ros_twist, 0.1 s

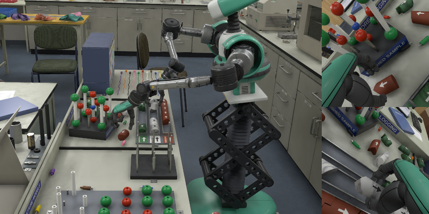R 430 71 870, 0 0 -100, 100 0 0, 31, tips 15 22 124, 24 68 125, 7 69 125, -10 43 57, -22 42 51. L 571 324 859, 0 0 -100, -94 33 0, 51, tips 15 -14 124, 24 -80 126, 7 -80 125, -10 -40 66, -22 -39 60. Base. Camera 492 1932 1562, -5 -93 -36, -100 4 3

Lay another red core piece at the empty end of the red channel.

right_twist: {linear: {x: -0.001, y: 0.001, z: -0.006}, angular: {x: 0.00, y: 0.00, z: 0.00}}
right_gripper: {position: 0.017}
right_thumb: {thumb_x: 0.000, thumb_y: 0.000, thumb_z: 0.000}
right_index: {index_x: 0.000, index_y: 0.000, index_z: 0.000}
right_middle: {middle_x: 0.000, middle_y: 0.000, middle_z: 0.000}
right_ring: {ring_x: 0.000, ring_y: 0.000, ring_z: 0.000}
right_little: {little_x: 0.000, little_y: 0.000, little_z: 0.000}
left_twist: {linear: {x: -0.001, y: 0.003, z: -0.002}, angular: {x: 0.00, y: 0.00, z: 0.00}}
left_gripper: {position: 0.051}
left_thumb: {thumb_x: 0.000, thumb_y: 0.000, thumb_z: 0.000}
left_index: {index_x: 0.000, index_y: 0.000, index_z: 0.000}
left_middle: {middle_x: 0.000, middle_y: 0.000, middle_z: 0.000}
left_ring: {ring_x: 0.000, ring_y: 0.000, ring_z: 0.000}
left_little: {little_x: 0.000, little_y: 0.000, little_z: 0.000}
cmd_vel: {linear: {x: 0.000, y: 0.000}, angular: {z: 0.00}}
